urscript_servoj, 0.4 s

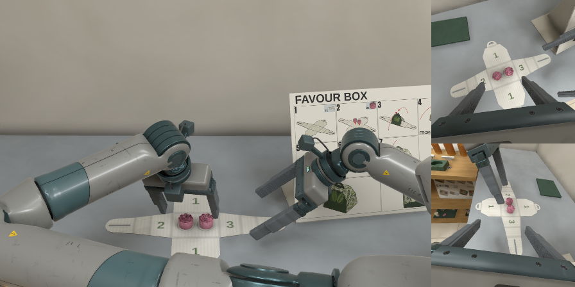R joints 68 0 -68 93 -106 67 -9, 528 285 83, -3 71 -71, 100 5 0, 128. L joints 48 84 -42 131 -105 77 47, 503 437 83, 41 -6 -91, 0 -100 7, 105. Torso joints 612. Camera -381 216 862, 82 15 -55, 19 -98 2
servoj([1.1853, 0.0079, -1.1884, 1.6318, -1.8530, 1.1659, -0.1494]) # right
rq_move(0) # right
servoj([0.8317, 1.4703, -0.7401, 2.2879, -1.8248, 1.3441, 0.8216]) # left
rq_move(45) # left
set_torso([0.612])

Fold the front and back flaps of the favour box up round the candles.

servoj([1.1854, 0.0076, -1.1886, 1.6331, -1.8535, 1.1660, -0.1481]) # right
servoj([0.9231, 1.2675, -0.7586, 2.2418, -1.8238, 1.7069, 1.0687]) # left
rq_move(31) # left
